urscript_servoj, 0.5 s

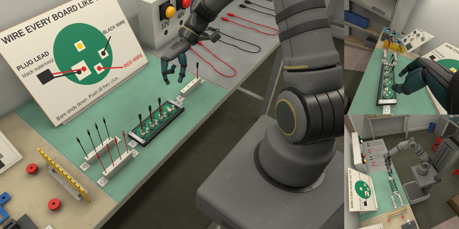R joints 37 35 11 99 42 71 -105, 434 -47 125, -23 27 -94, 47 87 14, 13, tips 13 21 105, 13 58 105, 5 36 62. Torso joints 534. Base. Camera 18 404 635, 47 -49 -73, -75 -66 -4
servoj([0.6376, 0.6126, 0.1970, 1.7269, 0.7258, 1.2346, -1.8402])
rq_move(213)
set_thumb([0.013, 0.021, 0.105])
set_index([0.013, 0.058, 0.105])
set_middle([0.005, 0.036, 0.062])
set_torso([0.534])
set_base([0.000, 0.000, 0.0000])

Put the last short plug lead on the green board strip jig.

servoj([0.4912, 0.8269, 0.1975, 1.2906, 0.2979, 1.5900, -2.0294])
set_index([0.012, 0.058, 0.105])
set_base([0.000, 0.000, 0.0001])
